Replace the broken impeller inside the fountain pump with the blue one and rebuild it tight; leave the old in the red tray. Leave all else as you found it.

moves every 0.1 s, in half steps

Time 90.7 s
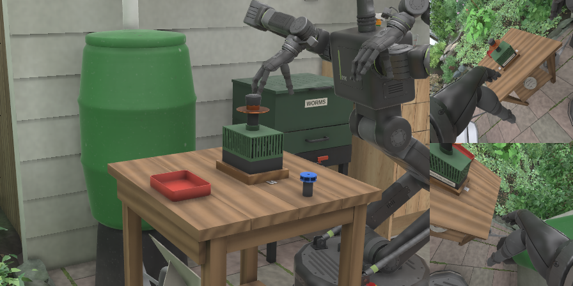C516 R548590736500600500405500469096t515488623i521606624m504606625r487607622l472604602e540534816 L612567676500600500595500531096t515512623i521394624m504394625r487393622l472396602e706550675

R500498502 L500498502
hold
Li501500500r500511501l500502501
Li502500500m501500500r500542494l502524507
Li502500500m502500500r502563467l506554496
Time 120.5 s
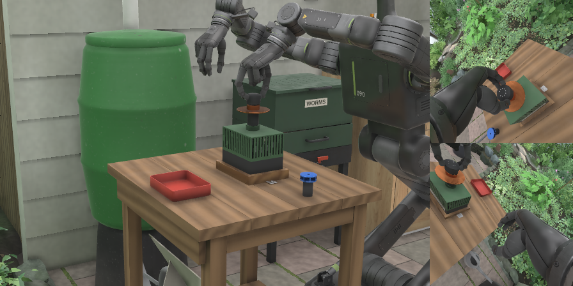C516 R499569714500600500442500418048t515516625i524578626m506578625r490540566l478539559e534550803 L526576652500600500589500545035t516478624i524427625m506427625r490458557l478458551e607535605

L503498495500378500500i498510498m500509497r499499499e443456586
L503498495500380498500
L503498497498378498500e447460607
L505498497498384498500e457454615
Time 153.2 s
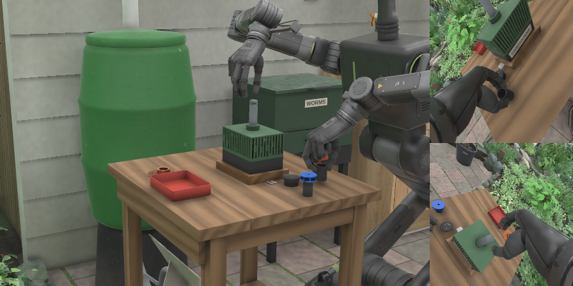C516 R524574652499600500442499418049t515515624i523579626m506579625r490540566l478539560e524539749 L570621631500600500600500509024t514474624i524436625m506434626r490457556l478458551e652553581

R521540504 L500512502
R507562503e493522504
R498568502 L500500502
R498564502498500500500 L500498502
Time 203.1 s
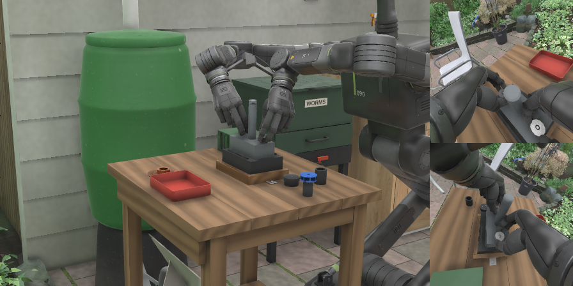C516 R520603662534594503511500401018t514530624i524562625m506564626r490543556l478542551e520562759 L532603642466594496489501599018t516470624i524438625m506436625r490457556l478458551e596545611

R502498502 Lt502489497
Lt502487496i499507498
Lt502486496i499508498m500508497
Lt502484495m500509497
hold
R504498501 Li498508497
Lt501484495
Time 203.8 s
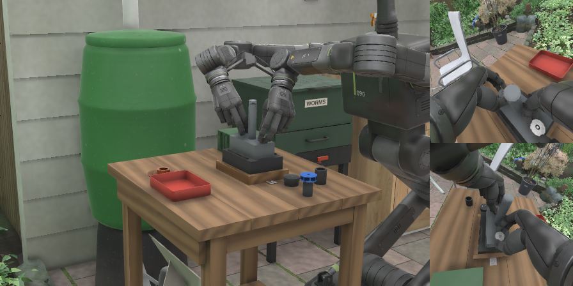C516 R520603662534594503511500401018t514530624i524562625m506564626r490543556l478542551e520562759 L532603642466594496490501599017t516469624i523438625m506436625r490457556l478458551e596545611

hold
Rt501512497m500492497
Rt501514496i499495498m500491497
Rt501509498i499496499m500494498 Lt501490497i500505499m500506498
Rt500502500i500499500m500499500 Lt500498500i500501500m500502500
R504496501500504500500t500499500i500501500m500501500 L502496502500504500500t500501500i500499500m500499500
R502498502500514500500t500499500i500502500m500501500 L502498500500514500500t500501500i499499500m500499500
R502498502500528500500t500498500i500503500m500502500 L502498500500526500500t500502500i499498500m500498500
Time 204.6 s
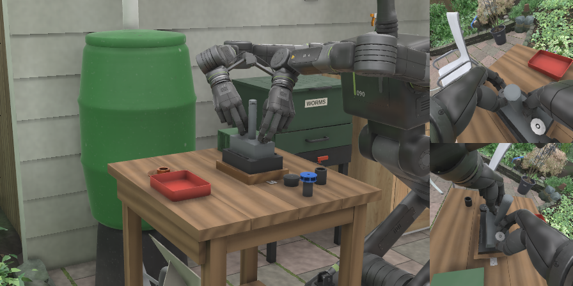C516 R520603662534594503509500400021t514529624i524563625m506566626r490543556l478542551e520562760 L532603642466594496491501600021t515471624i523436625m506434626r490457556l478458551e597545611

R502498502500544502500t500498500i500503500m500502500e502476536 L503498497502542500500t500503500i500498500m500498500e534494468
R503498503500556502500t500497500m500503500 L503498495500556500500i500497500m500497500
R503498503500566500500t500498500i500502500 L503496493500566500500
R503498503500572500500r500499502l500499501e509448533 L501498496500572500500t500501500r500501504l500501501e564504445
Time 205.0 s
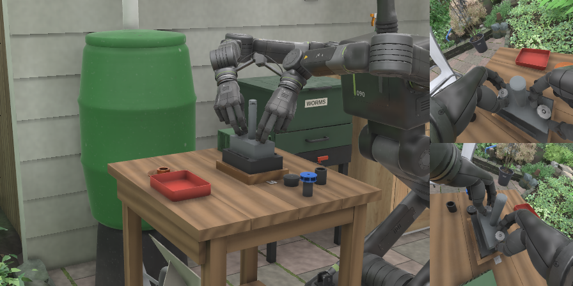C516 R520603663533594490472500404027t514526624i524567625m506569626r490543556l478542551e520556768 L532603642467594509528501596027t515474624i523433625m506431626r490457556l478458551e605544602

R505498503500572500500 L501498496500572500500t500501500i501499500l501502505
R505498505500572500500m500500499e508464507 L501498496500572500500r500503504l500501504
R505498503500574498500l500500501 L499498496502574500500t500501500r500501505l500501503
R505498503500580500500 L497498497502578500500i500499500r500501505l500500502
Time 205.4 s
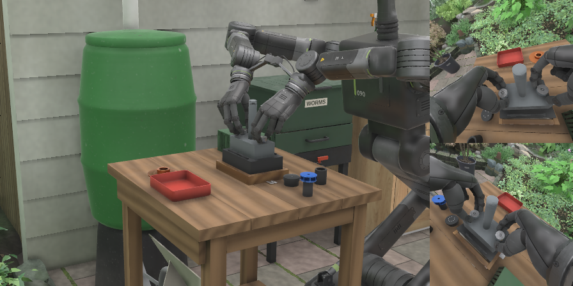C516 R520603663525594476430500429028t514525624i524567625m506569625r490542558l478541552e522548771 L532602642476594524571500571028t515475624i524432625m506431626r490460562l478460555e618546593

R504498501500582500500t501500500r500500502l501500502 L499500496502580500500r500499503e555518468
R504496499500584500500i500501500 L499498496500582500500r500500502l501500502
R504496499500580500500l500500502 L498498498500578500500
R504496501500578500500r500500502 L496496499500576502500l500500502
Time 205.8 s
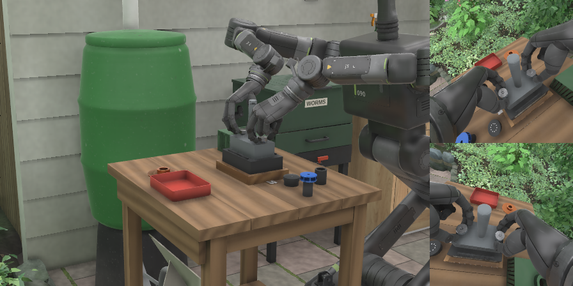C516 R520603663511594467405500470028t514525624i524568625m506569625r490542560l478541554e522545761 L533603641491594532595499530029t515475624i524431625m506431626r490460565l479460557e626549588

R506498501500576500500l501498504 L496498501500576502500l500500502
R506498501500576500500r500500502e511490410 L496498501500576502500
R506498501500576500500r500500502l501499503e518482410 L497498503500576500500
R504498501502570500500r500500502l500500502 L499496504500570500500
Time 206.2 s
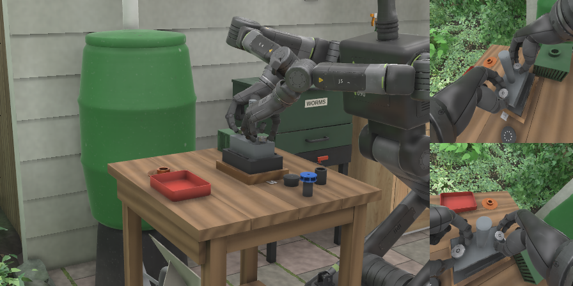C516 R520603662491594466404500527028t514525624i524568625m506569625r490542562l479539558e524543744 L532603641510594532596499473029t515475624i524431625m506431626r490460566l478461559e623557588

R504498499502558500500r500500502e520490430 L499496504500560500500
R504498499500546500500 L501498506500546502500
R502496502500530500500r500499501 L501498504500530502500
R503498503500514500500r500499501 L501498504500516500500
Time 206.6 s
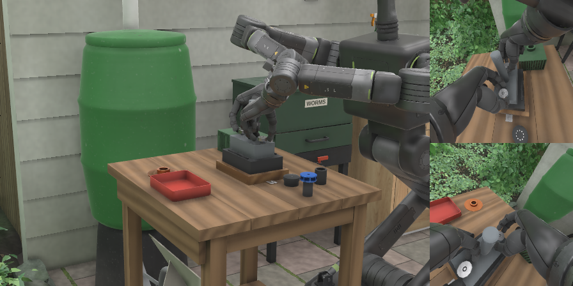C516 R520603662480594472418500557028t514525624i524568625m506569625r490542564l479539560e527542734 L532603641519594528582500443029t515475624i524431625m506431626r490460566l478461559e616562591

L500498502
Rr500499501
hold
Rt501502500i500499500m500498500 Lt500498500i500502500m500503500
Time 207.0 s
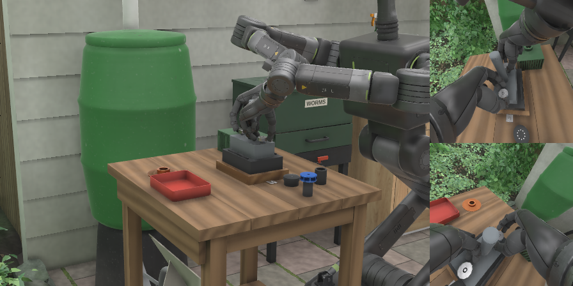C516 R521603662480594472419500558028t515525624i524568625m506569625r490540566l479539560e527542733 L532603641520594528581500441029t515475624i524431625m506431626r490460566l478461559e615562592

Rt501504500i500496500m500496500 Lt500495500i500505500m500506500
Rt500504500m500496500 Li500505500m500506500
Rt500504500i500496500m500496500 L502498502500498500500t500496500i500505500m500506499
R502498502500498500500t500504500i500496500m500500501 L502498502500496500500t500499500i500501500m500502499
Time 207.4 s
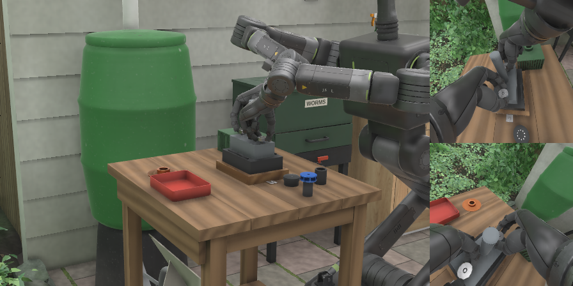C516 R520603663480594472419500558021t515529624i524565625m506565625r490540566l479539560e527542733 L532603641520594528581500442020t515472625i524437626m506436626r490460566l478461559e615562592

R502498502500488500500t500502500i499500500m500499500 L502498502500490500500t501492498i500503499m500505498r500500499l501500499
R500498502500478500500t501508498i499497499m500496498r500500498l500500498 L502498502498482500500t502486496i499506498m500508497r500500497l501500497
R500498502500462500500t501513496i499494498m499492497r500500497l501500497 L504498501498466500500t502483495i499507498m499509496e528480486
R498498502500448500500r500500497 L504498501500454500500t502483495i499508498m499511496r500500497l500500497
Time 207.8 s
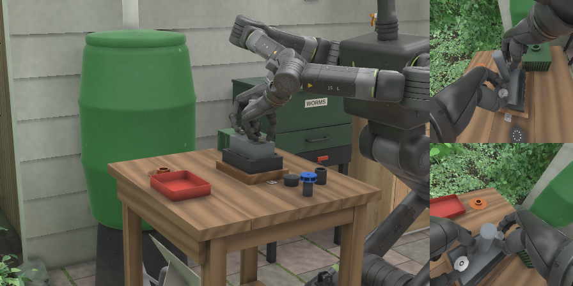C516 R521603662484594470411500546018t516531624i524564625m506565625r490540564l479539558e526542737 L532603641517594530588499452018t515470624i524438625m506436626r490460563l479461557e618561590

R499496504500434500500t500513496i499493498m500492497r500500497l501501497 L504496499500442502500t501489497i499505499m500508497r500500497
R497496503500424500500r500500497e482506590 L504496501500432500500l500499498
R497496503498420500500r500500497l500500498 L506498501500426500500r500500497l501499498
R497496503498418500500t499511497i499494499m500493498r500500497l500500498e491514592 L506498501500426500500l500499498
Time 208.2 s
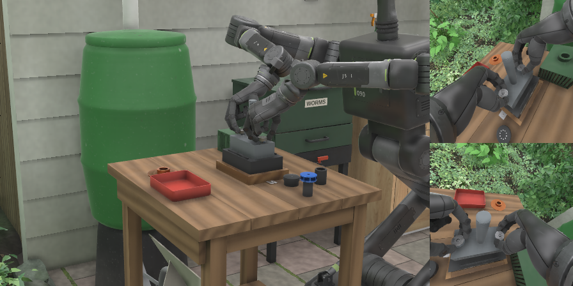C516 R520603662500594466400500499018t516531624i524563625m506565625r490540560l479540555e523543753 L532603641502594534600500494018t515470624i524438625m507436626r490460560l479460554e626552588

R498498500500418500500t499510497i499495499m500494498l500500498 L507498503500428500500t501487496i499505498r500499497l500499498
R498498500500418500500t499512497m500493498r500501498l500501498 L507498503500428500500t501486496i499506498m499509497l500500498e488466513
R498498498500418498500t499514496i499494498m500492497l500501498 L505498503500426500500t501488497i499505498l500499498
R500498498500420498500t499510497i499495499m500494498r499501498e501514543 L505498503500426500500t501487496i499506498m499510496r500499499
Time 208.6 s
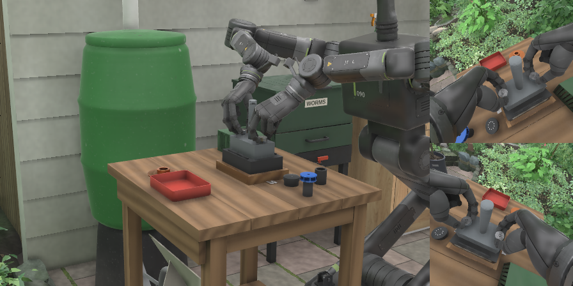C516 R520603663521594473419501441018t515531624i523563625m506565625r491541558l479541552e522547768 L532603641484594530588500547018t515470624i524438625m506436626r490459557l478459551e625545589

R500498498500420500500t499512496i499494498m500493497r499501499l500501499 L505498503500428500500t502485496i499507498m500511496
R499498496498426500500t500511497i499495499m500493498l500501499 L505498503500432500500t502484495r500499499e449484531
R501498496498428500500t500512496i499494498m499492497r500502499e491550494 L505498503500434500500r499499499
R501498496498424500500t500511497i500495499m499493498 L503496503500432500500r499499499e440478545
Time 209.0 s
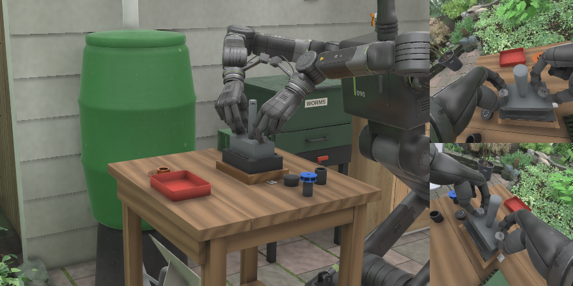C516 R520603662531594486458501409018t515531624i523563625m506564625r490542556l478542551e521552770 L533603641472594519558501582018t515470624i524438625m507436626r490458556l478458551e615542595

R501498496498424500500i500496499m500494498 L503498503500432500500t501486496m499510496
R503496495500428500500 L503496503500428500500t502484495m499511496r500499500
R505498497498442500500 L503498505502430500500
R505496497498454500500 L503498503502436500500e446500552
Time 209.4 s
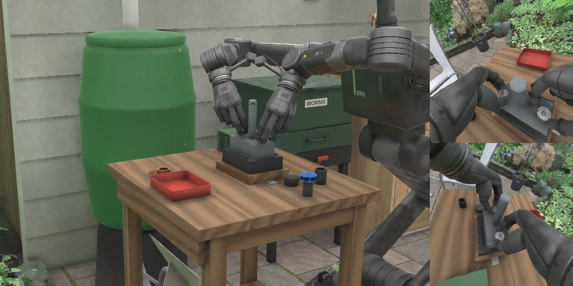C516 R520603662535594499497500400018t515530624i524562625m506564625r490543556l478542551e520561762 L532603642466594506519501598017t515470624i524438625m506436626r490457556l478458551e603541605

R506496499498470500500t500513496 L503498503500448500500
Rt500515495i499495498m500493497 L503496503500462500500
R504498499500496502500t500516494i499494498m500492497 L503498503500476500500
Rt500516495 L502498502
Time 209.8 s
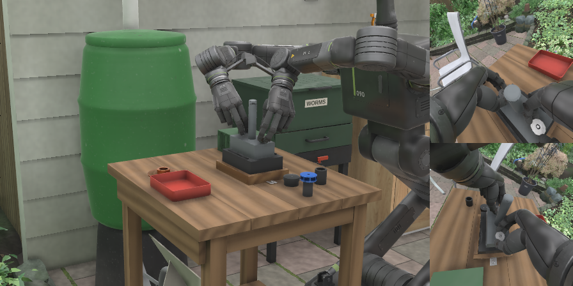C516 R520603662535594503511499401017t515531624i524562625m506564625r490543556l478542551e519563759 L532603642466594496491501600017t515470624i524438625m506436626r490457556l478458551e597541612

R504496499 Lt502486496m499510496
Lt502484495m499511495
Lt502486496m500510496
Rt501512496i499497499m500494498 Lt501488497i499505499m500508497
Rt500504499i500499500m500498500 Lt500496499i500502499m500503499
R504498499500504500500t500499500i500501500m500501500 L502498500500502500500t500501500i500499500m500499500
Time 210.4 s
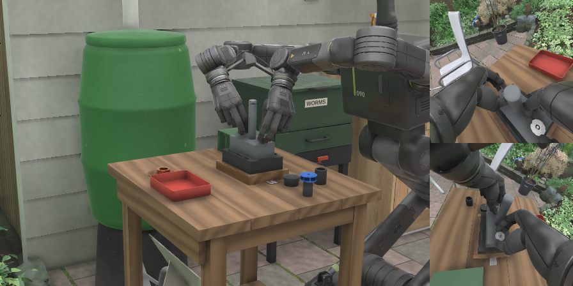C516 R520603662534594503511500401018t514530624i524562625m507564625r490543556l478542551e519562759 L532603642466594496490501599018t515470624i524438625m506436626r490457556l478458551e596541612

R502498502500512500500t500499500i500501500m500501500 L502498500500512500500t500501500i500499500m500499500
R502498502500524500500t500499500i500502500m500502500 L504498499500524500500t500502500i500498500m500498500
R502498502502540500500t500498500i500503500m500502500 L503498497500540500500t500502500i500498500m500498500
R503498503502554502500t500497500i500503500m500503500 L503498495500552500500t500504500i500496500m500496500e545496454
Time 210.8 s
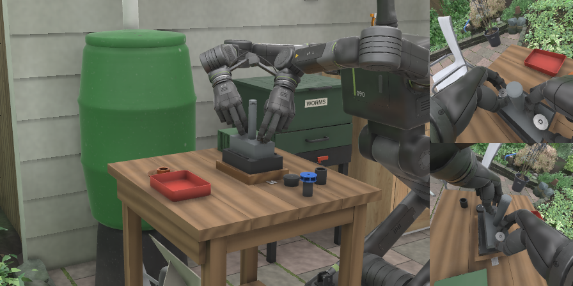C516 R520603662534594500500500400022t514528624i524564625m507566625r490543556l478542551e520561763 L532603642466594500501501600022t515472624i524435625m506433626r490457556l478458551e600541609

R503498503500566502500m500502500 L501496496502566502500t500503500r500501501l500501501
R503498505500574500500t501498500i500502500r500499502l500499501 L501496496502574502500m500499499r500500503l500500503e566502443
R505498505500576500500i500502500r500498506l501498505 L501498496500576500500r500501504l500501504
R505498503500576500500r500499505l500499504e506468509 L501498494500574500500i499499500r500503504l501503504
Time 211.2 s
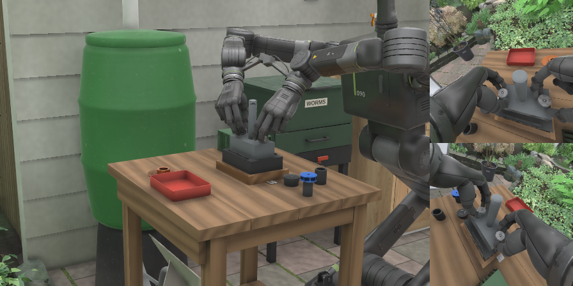C516 R520603663530594484450501413028t515525624i524567625m507569625r490542558l478541553e521552771 L532602642471594517550500587028t515475624i524432625m506431625r490458559l478459554e611541598

R504498501500578500500l501498504 L499498496500576500500r500502504l501502505
R504498501500580500500i500501500r500500502l501498503 L499498496500580500500r500502504
R504496501500582500500r500500502l501499503 L497498497500582500500r500500502e553516468
R504496501498584500500r500500502 L497498497502582500500r500500502l500500502
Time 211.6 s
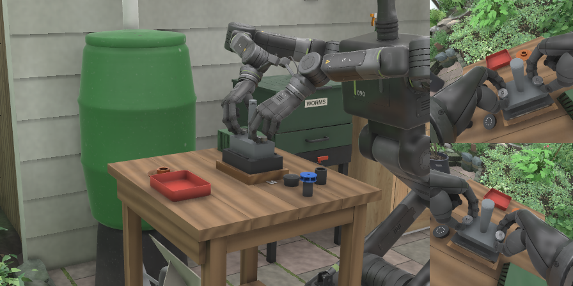C516 R520603663517594471413501450029t515525624i524568625m507569625r490541563l479538557e521549767 L532603642484594529587500548029t515475624i523431625m506431625r490461564l479461558e623545590

R504496501498580500500r500500502 L498496498502578500500
R504496501500574500500l500500501 L498498500500572502500r500500502
R504498501500574500500r500499501l500500501 L496496501500572502500
R506500501502576500500r500499501e511488410 L496498501500576500500e481564496
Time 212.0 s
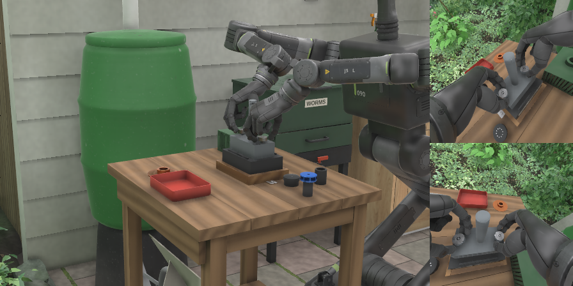C516 R520602663500594465400500501029t515525624i524569625m507569625r490541565l479539559e522547754 L532603641501594534600499500029t515475624i523431625m506431625r490460566l478461560e626550588

R506500501502574500500r500499501e517482408 L496498501500574500500
R506498501502570500500 L498500502500572500500
R504496501500560500500r500500501e518496431 L499496504500562502500
R504500501500546500500 L502498508500548502500
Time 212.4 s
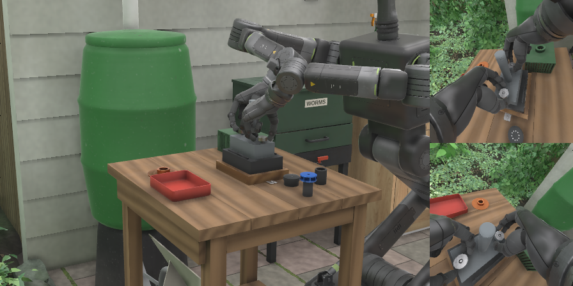C516 R521602662484594469411500546029t515525624i524569625m507569625r490540566l479539559e525545738 L532603641516594530589499454029t515475624i523431625m506431625r490460566l478461560e619560590

R502498502500532500500 L501496506500532502500
R502498502500516500500 L501496504500516500500
hold
hold
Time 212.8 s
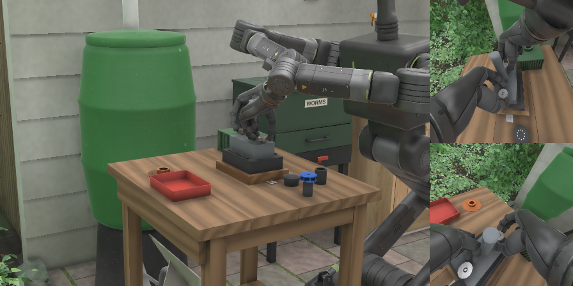C516 R521602662480594472419500559029t515525624i524569625m507569625r490540566l479539559e526545733 L532602641520594528581500441029t515475624i523431625m506431625r490460566l478461560e615562592

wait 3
R500498502
R498498502
hold
R500498502
hold
hold
Rt500504500i500497500m500495500 L502498502t500496500i500505500m500504500
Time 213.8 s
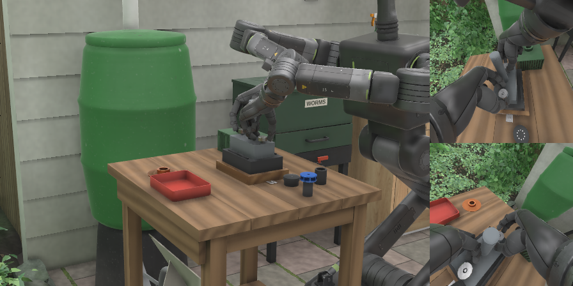C516 R520603662480594472419500558029t515525624i524569625m507569625r490540566l479539559e526545733 L532602641520594528581500441029t515475624i523431625m506431625r490460566l478461560e615562592

R500498502i500492500 Lm500505500
R500498500500498500500t500504500i500496500m500495500 L502498500498498500500t500496500i500505500m500505500
R500498500500496500500t500504500i500496500m500499500 L500498500498496500500t500496500i500505500m500502500
R500498502500488500500t500502500i500499500m500498499 L502498502500488500500t500499500i500501500
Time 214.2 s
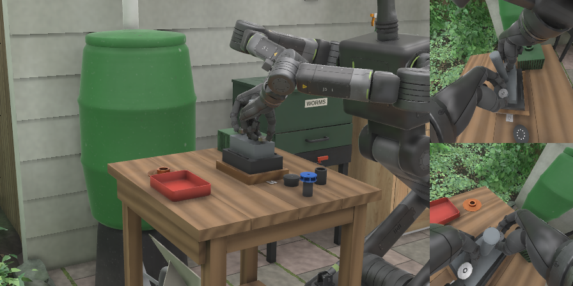C516 R520603662480594472418500557020t515529624i524564625m507565626r490540566l479539559e526545734 L532602641520594527582500442021t515471624i524436626m506435626r490460566l478461560e616562592

R500498502500478500500t501508498i499496499m499495498r500500498l500501499 L502498502500478500500t501494498i500503498m500504498r500499499l501500499
R498498502500462500500t501514496i499493498m499492497r500500497l501500497e490492541 L504500499500462500500t501487496i499506498m500507497r500500497l501500497
R498498502500448500500t501513496r500500497l501500497 L504498499498446500500t502484495i499508497m500508497
R497496505500434500500t500509497i499496499m500495498r500500497l501500497 L506498499498432500500r500500497l501500497
